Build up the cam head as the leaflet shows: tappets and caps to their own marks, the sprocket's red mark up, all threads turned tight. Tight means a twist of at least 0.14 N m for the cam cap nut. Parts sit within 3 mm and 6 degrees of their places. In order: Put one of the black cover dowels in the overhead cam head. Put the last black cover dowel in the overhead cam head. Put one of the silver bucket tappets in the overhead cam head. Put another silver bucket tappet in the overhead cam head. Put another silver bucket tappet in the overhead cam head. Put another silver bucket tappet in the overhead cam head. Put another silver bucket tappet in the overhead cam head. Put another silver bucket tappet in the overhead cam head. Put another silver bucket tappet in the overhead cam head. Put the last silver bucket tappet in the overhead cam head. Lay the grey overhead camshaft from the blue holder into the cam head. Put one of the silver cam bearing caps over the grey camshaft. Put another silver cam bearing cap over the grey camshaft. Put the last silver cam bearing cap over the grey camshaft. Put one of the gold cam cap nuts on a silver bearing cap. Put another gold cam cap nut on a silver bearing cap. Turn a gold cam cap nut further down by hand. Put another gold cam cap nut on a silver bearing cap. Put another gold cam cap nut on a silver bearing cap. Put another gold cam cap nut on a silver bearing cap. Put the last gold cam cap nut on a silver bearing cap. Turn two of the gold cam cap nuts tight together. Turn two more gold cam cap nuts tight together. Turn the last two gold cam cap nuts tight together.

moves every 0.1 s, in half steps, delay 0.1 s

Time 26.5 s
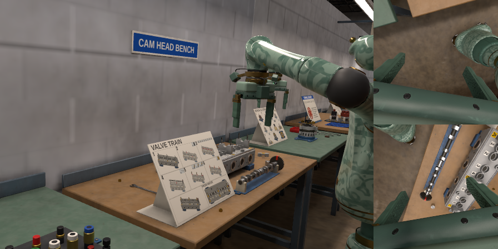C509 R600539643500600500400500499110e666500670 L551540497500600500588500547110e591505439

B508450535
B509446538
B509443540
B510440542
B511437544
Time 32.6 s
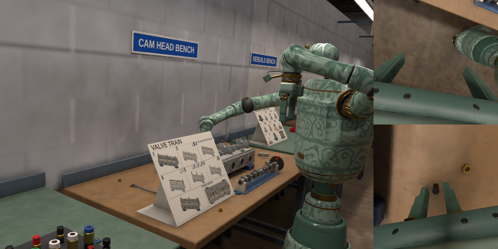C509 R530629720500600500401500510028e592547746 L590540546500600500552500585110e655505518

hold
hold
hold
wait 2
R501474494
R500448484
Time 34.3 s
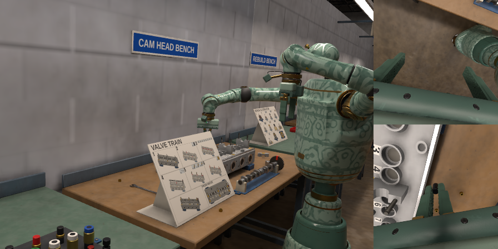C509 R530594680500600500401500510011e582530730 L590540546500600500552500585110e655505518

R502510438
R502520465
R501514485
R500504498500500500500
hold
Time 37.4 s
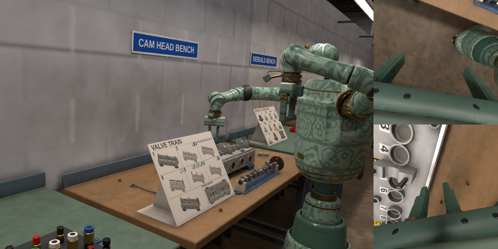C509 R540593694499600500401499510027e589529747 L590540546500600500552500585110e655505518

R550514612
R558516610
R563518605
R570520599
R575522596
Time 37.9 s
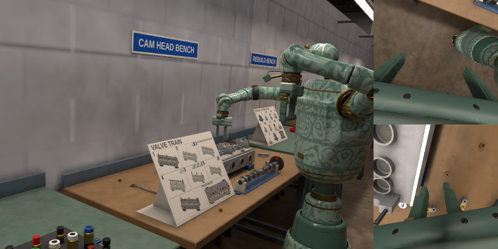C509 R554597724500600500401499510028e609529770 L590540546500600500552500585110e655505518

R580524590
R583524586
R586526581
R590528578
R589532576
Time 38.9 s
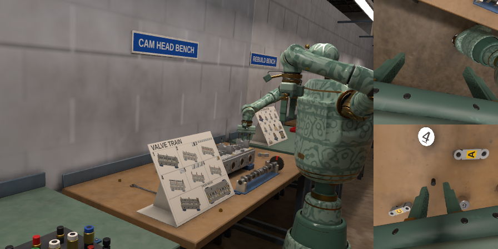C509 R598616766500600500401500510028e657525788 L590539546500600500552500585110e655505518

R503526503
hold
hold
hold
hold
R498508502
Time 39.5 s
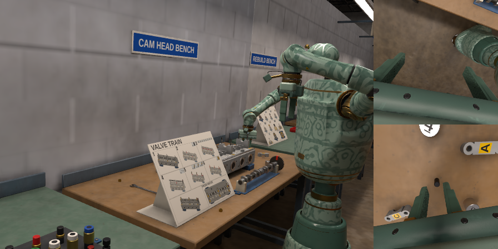C509 R600622767500600500401500510028e656526787 L590540546500600500552500585110e655505518

R499518504
R498524502
R500524500
R500522500
R502520500
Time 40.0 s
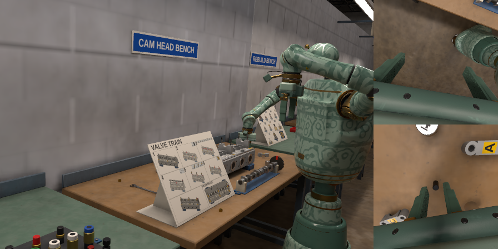C509 R599627768500600500401500510028e653527787 L590540546500600500552500585110e655505518

R500512500
hold
hold
R502498500500500500472
hold
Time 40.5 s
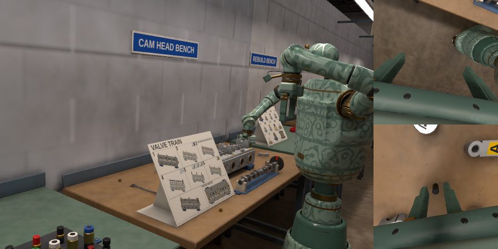C509 R599630768500600500401500510028e651527787 L590540546500600500552500585110e655505518

hold
hold
hold
hold
R500470500e524496505
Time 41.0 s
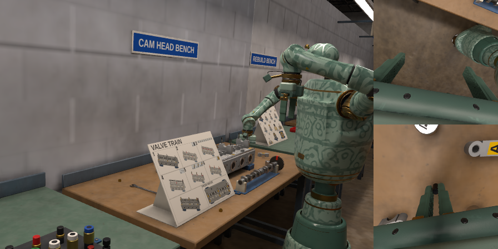C509 R599630768500600500401500510011e651527787 L590540546500600500552500585110e655505518

R500438500e546492504
R500410490
R495390479
R491386459
R486394438
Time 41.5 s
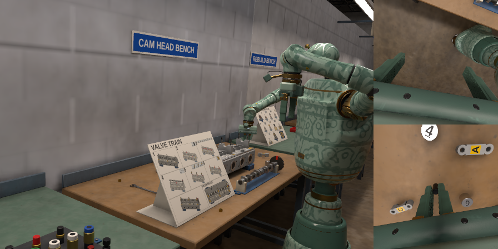C509 R599611766499600500401499510011e661525787 L590539546500600500552500585110e655505518

R479406419
R476420405
R476432397
R475440389
R473450383
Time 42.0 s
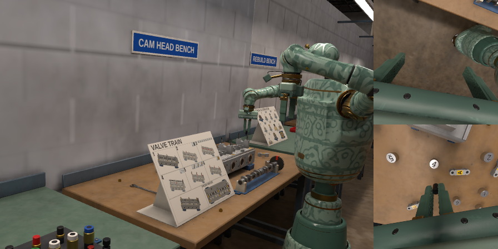C509 R593586743500600501401500510011e650525787 L590540546500600500552500585110e655505518

R471462381
R472474377e369502448
R472488375
R470508380
R475532389
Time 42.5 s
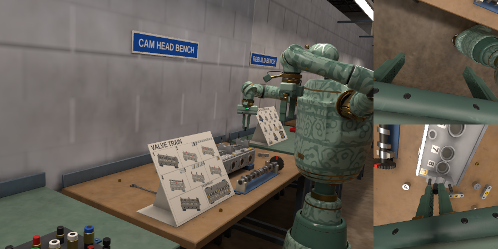C509 R585577710500600501401500510011e615526775 L590540546500600500552500585110e655505518

R483558418
R490578449
R495572477
R498556492
R500530500
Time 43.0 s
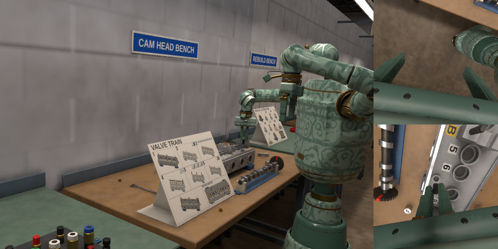C509 R580593691501600501401500510011e599535760 L590540546500600500552500585110e655505518

R502510502
hold
hold
R500504502
R500508502
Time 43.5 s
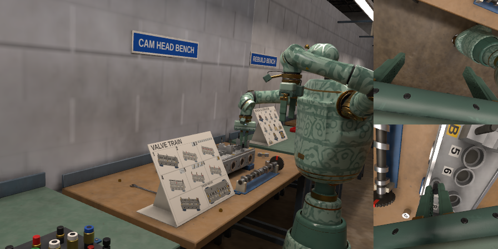C509 R580597691500600500401500510011e599537760 L590540546500600500552500585110e655505518

R500510502
R500512500
R500514500
R502514500
R502512500
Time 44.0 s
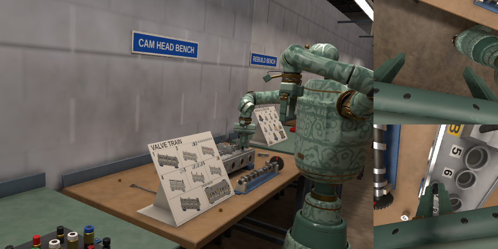C509 R580600691500600500401500510011e600538760 L590540545500600500552500585110e655505518

R500510500
R500506500
hold
hold
R500500502500500500511
hold
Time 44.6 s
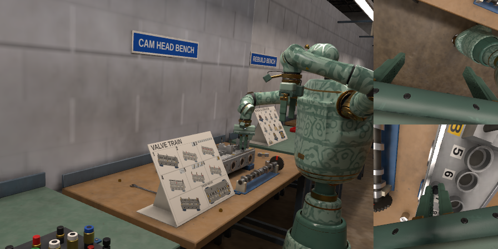C509 R580602691500600500401500510011e600539760 L590540546500600500552500585110e655505518

hold
R502500500
R502486500
R500460500
R502434510500502500500
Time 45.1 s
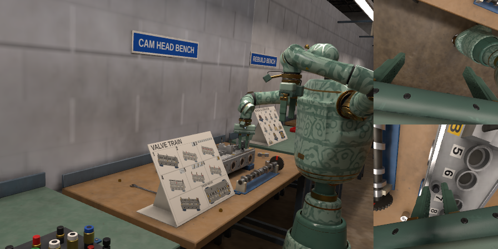C509 R580600691500600500401500510022e600539760 L590540546500600500552500585110e655505518

R508412525500506500500
R515412550500518500500
R522430579500534500500
R527454601500548500513
R531478610500554498500
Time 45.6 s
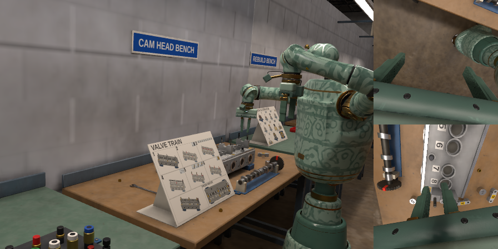C509 R583579705499600500404499529022e609529770 L590540545500600500552500585110e655505518

R532504614502558498512
R531528610502558500500
R527552599502558500500
R524576587502560498500
R519592567500554500500
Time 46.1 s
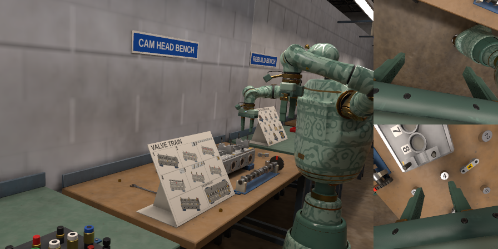C509 R591586733500600500434500575047e639527785 L590540546500600500552500585110e655505518

R512604544500544502500
R508606525500530500500
R505600511500514500500
R503584503
R500562500500502502500
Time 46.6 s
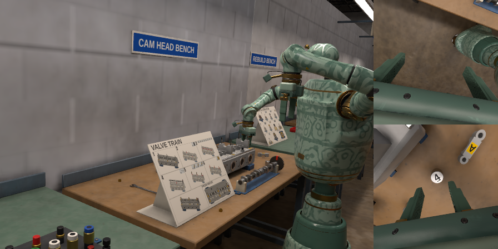C509 R594614743501600500459500591047e644528786 L590540546500600500552500585110e655505518

R500536500
R502516500
hold
hold
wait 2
R500508502
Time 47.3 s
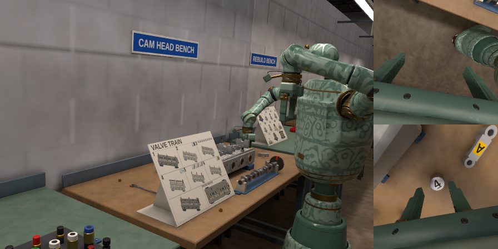C509 R594621743500600500459500591047e640530785 L590540546500600500552500585110e655505518

R499516504
R499522504
R500524502
R500524500
R502520500
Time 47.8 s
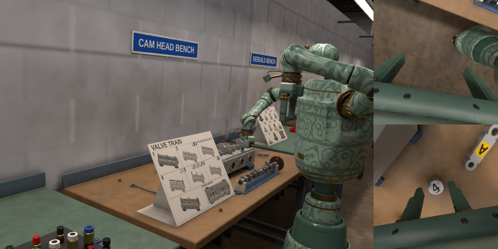C509 R594626743500600500459500591047e638532785 L590540546500600500552500585110e655505518

R502510500
hold
hold
R500498500500500500460
R500500500500500500460
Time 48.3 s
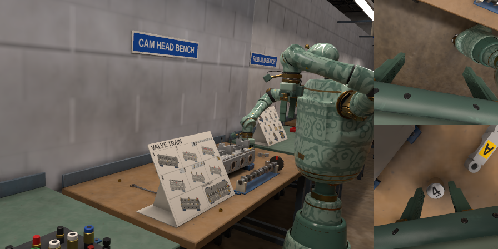C509 R594629743500600500459500591047e637533785 L590540546500600500552500585110e655505518

R500500500500500500464
hold
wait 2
R500472500
R500442500
R502414500
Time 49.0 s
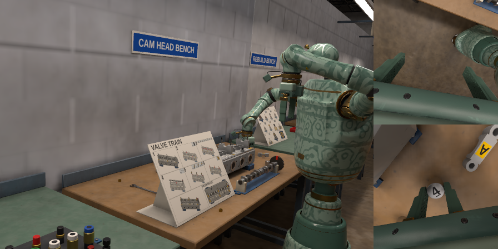C509 R594624743499600500459500591031e638532785 L590540546500600500552500585110e655505518

R500394498
R496384493
R493382487502498498500
R489384478502494498500
R480386468500492498500
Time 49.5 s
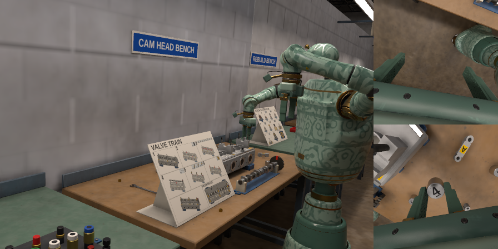C509 R592594741499600501458499591031e647525787 L590540546500600500552500585110e655505518

R473394453500488498500
R463406439500482500500
R454422424500480500500e394502469
R447436414500480500500e382490451
R444446406500480500500e384482440
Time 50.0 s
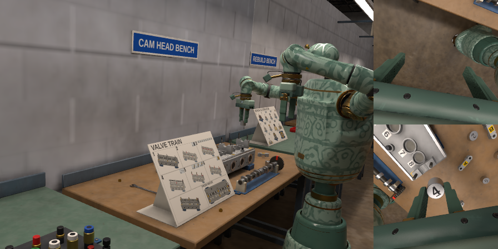C509 R583568725500600500445500584031e630526783 L590539546500600500552500585110e655505518

R443456402500480500500e390486431
R440468399500480500500e398488423
R440478397498480500500e409488416
R440488397498480502500
R440500397498480502500
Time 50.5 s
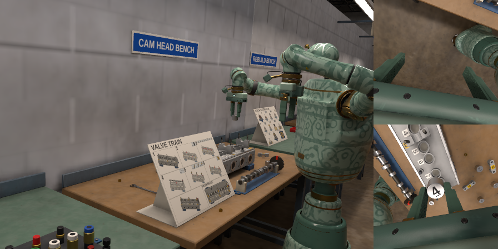C509 R566559698501600501430500572031e601522762 L590540546500600500552500585110e655505518

R440522401498482502500
R444544406498482502500
R456572426498486502500
R468594448498490502500
R481602471
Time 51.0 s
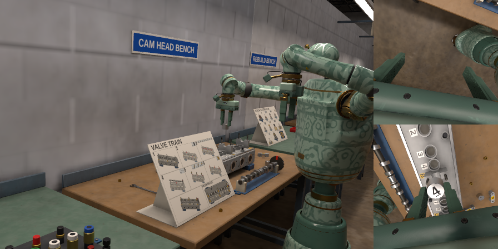C509 R552571673500600501420500560031e585524738 L590540545500600500552500585110e655505518

R493596489
R500576498
R500554502
R500528502
hold
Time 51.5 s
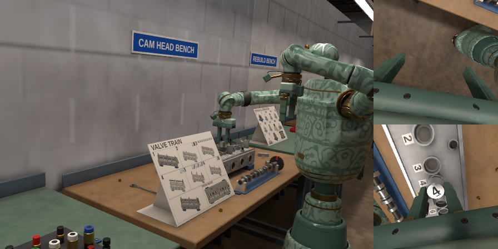C509 R550592671500600500419500559031e584537734 L590540546500600500552500585110e655505518

R502500502
hold
hold
hold
R506506507
R510514510500498498500
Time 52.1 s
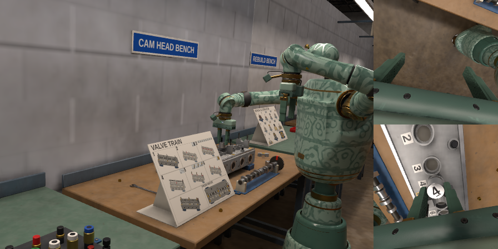C509 R550592671500600500419499559031e585538735 L590540545500600500552500585110e655505518

R508520508
R503524503500500500500
R500522500
R500520500
R502518500
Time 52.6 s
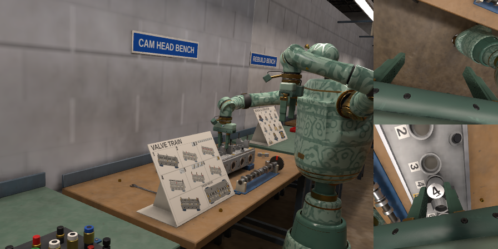C509 R551598672500600500419500558031e586541736 L590540545500600500552500585110e655505518

R502514500
R500508500
hold
hold
hold
R502502500500500500511
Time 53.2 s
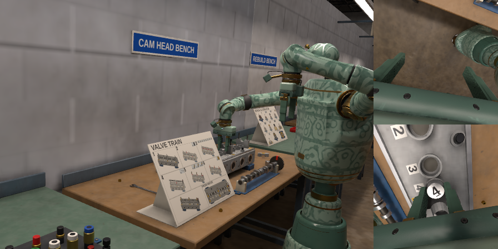C509 R551601672500600500419500559031e586542736 L590540546500600500552500585110e655505518

hold
hold
R500498502
R500482502
R500456500
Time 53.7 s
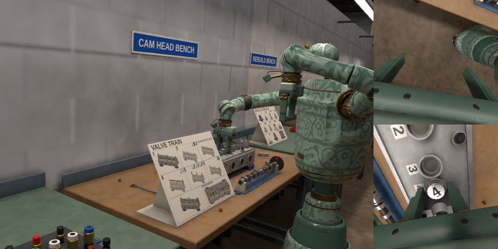C509 R551601672500600500419500558042e586543736 L590540545500600500552500585110e655505518

R500426502e495466503
R501398506
R501386520500496500500
R499388541500492500500
R500414570500484498500
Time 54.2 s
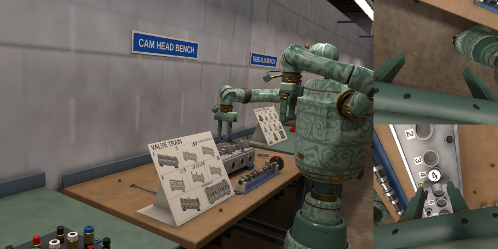C509 R551580674500600500418500557042e585531738 L590540545500600500552500585110e655505518

R498450599502472498500
R498486615502462500504
R497514624500456500500
R499534621500456498505
R498546615502456500500
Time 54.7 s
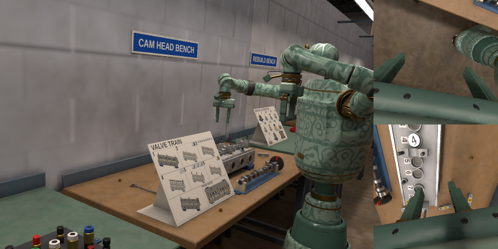C509 R550569701500600500405500532046e596522757 L590540546500600500552500585110e655505518

R497556612502454500500
R498562609502454500500
R499570605500456500500
R500576598500456500500
R498584591502458500500
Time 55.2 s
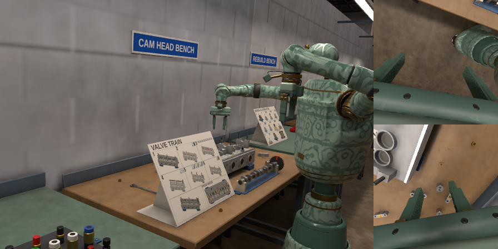C509 R550585731500600500401500489048e610527771 L590540546500600500552500585110e655505518

R498592580500462502500
R500598562500472502500
R500598543500484502500
R499586523
R499566506500498500500
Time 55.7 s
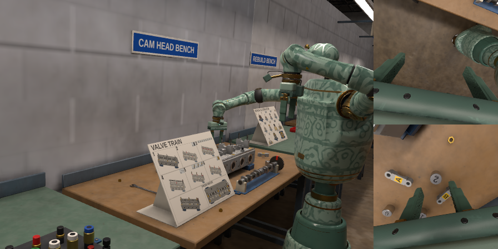C509 R550611751500600500409500460048e615534774 L590539546500600500552500585110e655505518

R500540498
R500516498
hold
hold
hold
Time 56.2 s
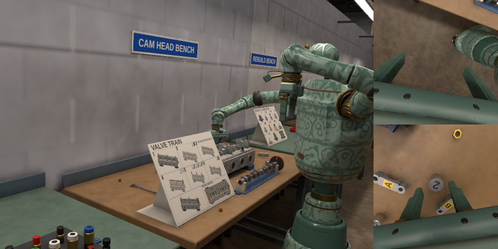C509 R549621752500600500409500459048e613538772 L590540546500600500552500585110e655505518

hold
R500506500
R498516502
R500524502
R500524500
R500522500
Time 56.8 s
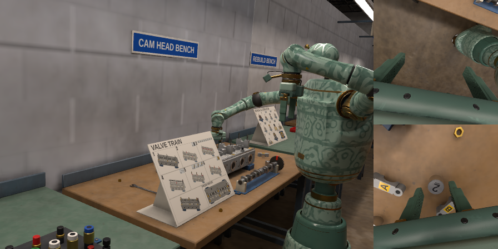C509 R549625753500600500409500459048e612539772 L590540546500600500552500585110e655505518

R500518500
R502510500
hold
hold
R500500500500500502460
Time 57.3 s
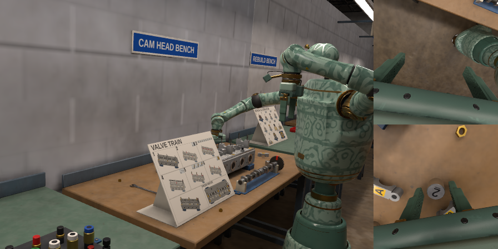C509 R549629753500600500409500459048e612541771 L590540546500600500552500585110e655505518

R500500500500500500460
R500498500500500500460
R500498500
hold
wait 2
R499472496
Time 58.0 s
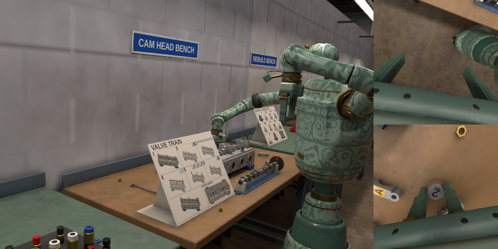C509 R549629753500600500409500459031e612541771 L590540546500600500552500585110e655505518

R495444487500502500500
R480432459500506500500
R465432428500512500500
R456438407502522498500
R453448400500532498500
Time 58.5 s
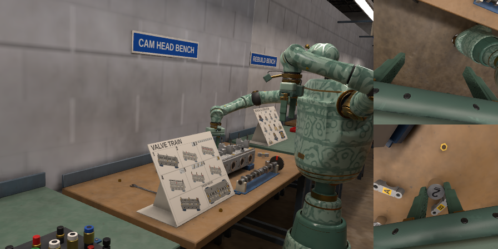C509 R545615744499600500407499463031e609537769 L590539546500600500552500585110e655505518

R451454394500538500500
R455456391500540502500
R463458390500542502500
R472460385500542500500
R482464383500542500500
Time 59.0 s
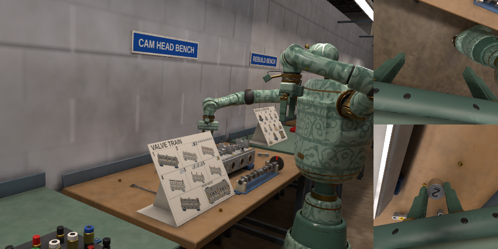C509 R532602714500600500400500499031e593535752 L590540546500600500552500585110e655505518

R491466381500542502500
R503468380498542502500
R512472382498542502500
R520474381500540500500
R523476384500536500500
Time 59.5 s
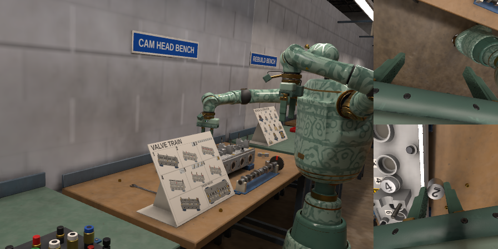C509 R530593681500600500408500539031e583533731 L590540546500600500552500585110e655505518

R524482390498526500500
R521490405498516500500
R515504433500508500500
R510516461
R506514482
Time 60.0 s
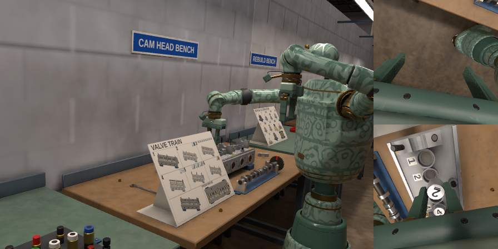C509 R536590654500600501419500558031e580533711 L590540545500600500552500585110e655505518

hold
hold
hold
hold
R500500502500502500500
R500504502
